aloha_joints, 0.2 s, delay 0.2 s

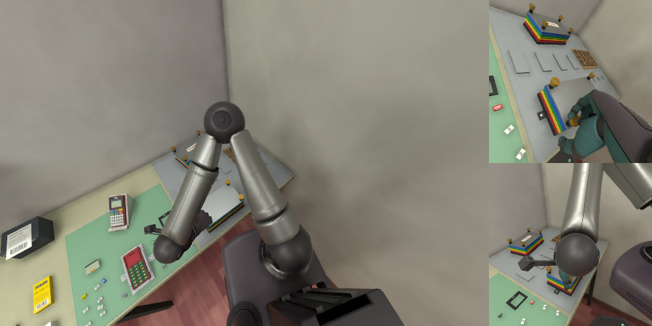R joints -18 53 66 128 100 -87 -13, 253 250 960, 0 0 -100, 84 -54 0, 22, tips 15 20 124, 16 69 125, 6 44 74, -10 40 66, -22 39 59. Torso joints 763. Base. Camera 14 135 1640, 58 -17 -80, -28 -96 0
[-0.321, 0.933, 1.151, 2.229, 1.748, -1.521, -0.224, 0.23, 0.015, 0.020, 0.124, 0.016, 0.069, 0.125, 0.006, 0.044, 0.074, -0.010, 0.040, 0.066, -0.022, 0.039, 0.059, 0.763, 0.000, 0.000, 0.000]

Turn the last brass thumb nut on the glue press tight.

[-0.356, 0.932, 1.181, 2.297, 1.785, -1.537, -0.126, 0.25, 0.015, 0.020, 0.124, 0.014, 0.075, 0.125, 0.006, 0.044, 0.074, -0.010, 0.040, 0.066, -0.021, 0.039, 0.059, 0.762, 0.000, 0.000, 0.000]
